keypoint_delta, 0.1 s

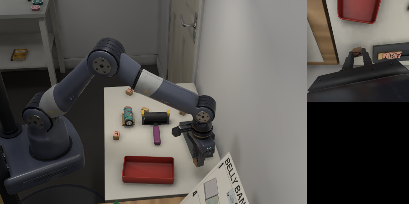R 169 934 860, 1 100 -1, -38 1 92, 27. Base. Camera 1000, 1 62 78, 100 -1 0

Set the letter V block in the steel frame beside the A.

R498487555515499513499501475 B500500500
